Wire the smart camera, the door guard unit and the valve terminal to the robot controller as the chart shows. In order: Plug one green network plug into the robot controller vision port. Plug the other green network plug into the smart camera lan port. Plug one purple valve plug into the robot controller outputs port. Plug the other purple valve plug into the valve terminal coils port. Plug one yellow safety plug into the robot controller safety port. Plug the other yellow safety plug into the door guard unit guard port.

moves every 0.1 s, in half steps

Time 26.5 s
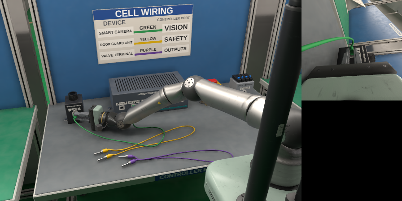C529 R409673527403503523498400505011e540622495

R497500515503502500500
R497500518
R496500524503502500500
R494500525503502500500
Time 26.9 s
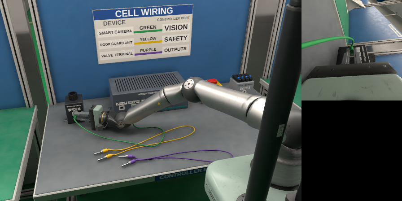C529 R409673528402502522498400503011e540623495

R494500528503504500500
hold
hold
R498500514
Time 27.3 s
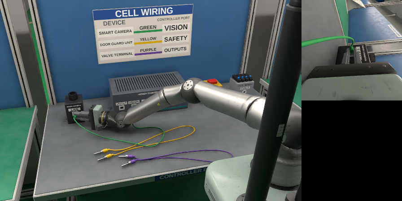C529 R409674529402502522499400502011e539624494

R499500508
R501500502
R502500499e507504505
R503500497e507504505
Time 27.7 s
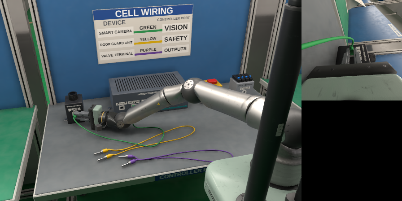C529 R409674529403502523498400502011e540624495

hold
hold
hold
R503500497500500500517
hold
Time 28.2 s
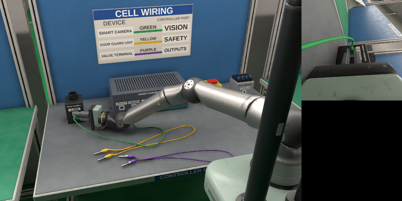C529 R409674529403502524498400502011e540624495

hold
hold
hold
hold
R509498498
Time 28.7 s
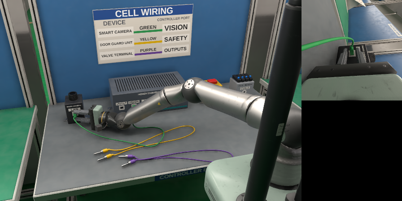C529 R409674529403502524498400502028e540624495

R517494496
R529480492
R537468483500498500500
R544456478504496499500
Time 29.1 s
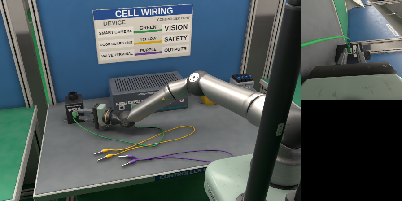C529 R415669527403502523499400502028e546617499

R543454470510490497504
R541464462519482492500
R539478456527474489500
R538492451534468485500
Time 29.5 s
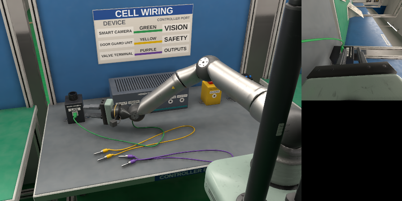C529 R424662519401505512494401488032e554603503

R539502450539466484500
R540506447539464484500
R540506447539462484500
R541508449539462484500
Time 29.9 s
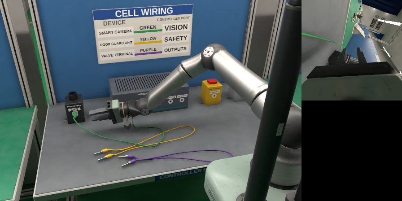C529 R433662508402516489490410458032e558592503

R542508450540464483500
R542508450540464483500
R542508450540462483500
R542510450539462484500
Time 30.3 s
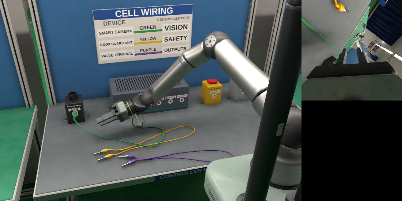C529 R443664497411534471495428431032e557579498

R544508452539464484500
R545508454540464483500
R545508454540462483500
R544508456540464483500
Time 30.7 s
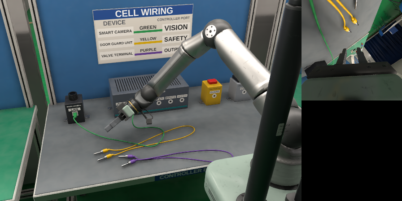C529 R453665486425554461510451413032e555567490

R546508458540464483500
R544508456540464483500
R544508456540464483500
R544508459540464483500
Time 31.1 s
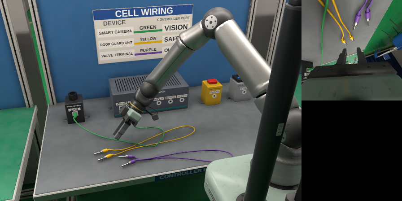C529 R463667477444574463530476407032e551555478

R545508461537464483500
R545510461536466484500
R544514462531472488500
R540522463522480490500
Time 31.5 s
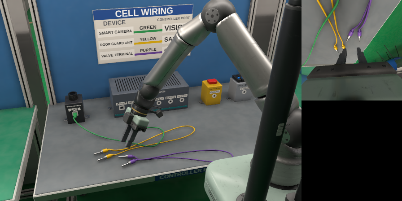C529 R473670469461588473551496414032e548546465

R535528467515488493500
R526524471
R516516482
R508510494
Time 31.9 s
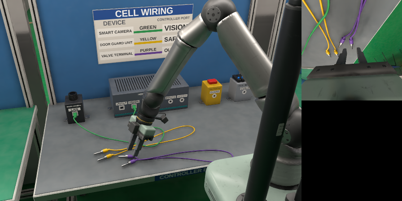C529 R479674463464591477555500417032e548545463

hold
hold
R500500500
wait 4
R496512498500500500495
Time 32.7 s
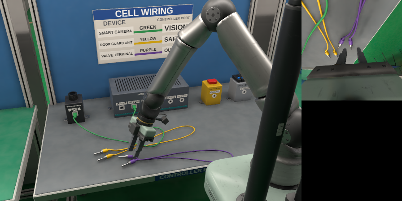C529 R479675462465591477555500417031e548546463

R493526498
R492540499500502500500
R493546498
R496536498500502500500
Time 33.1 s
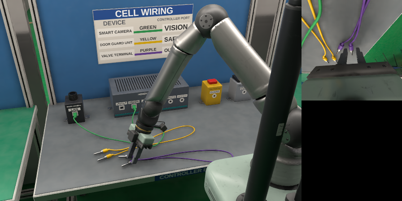C529 R478684462465591477554500416027e544552468

R497522500
R500510500
hold
hold
R500500500500500500473
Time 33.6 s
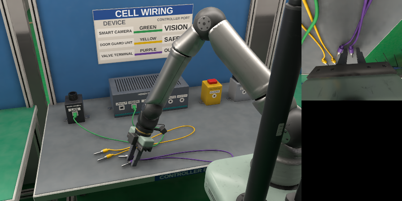C529 R478686462464591477554500416027e543554470

hold
hold
hold
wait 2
R501490502e502490486
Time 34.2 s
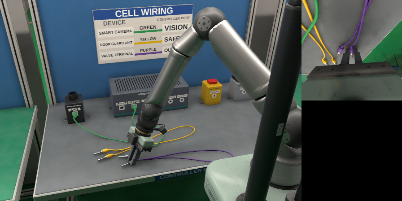C529 R478686462464591477554500416014e543554470

R504476505
R510460512500506500500
R517450525500514500500
R529448539500524500500
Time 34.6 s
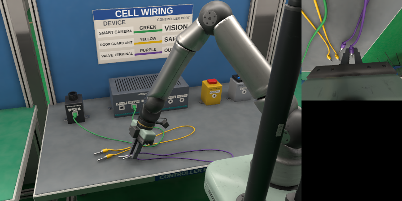C529 R480678465463591479550500413014e548548465

R540452553500534500500
R547460565500544500500
R552468571500548500500
R555478574500550500500
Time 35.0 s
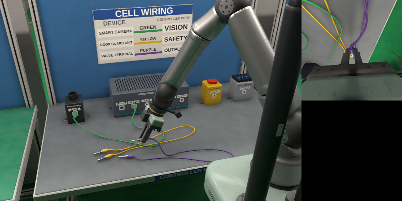C529 R490669478458591492520500402014e559539463

R556486573500552500500
R556494573500552500500
R556498573500550500500
R557500574499550498500
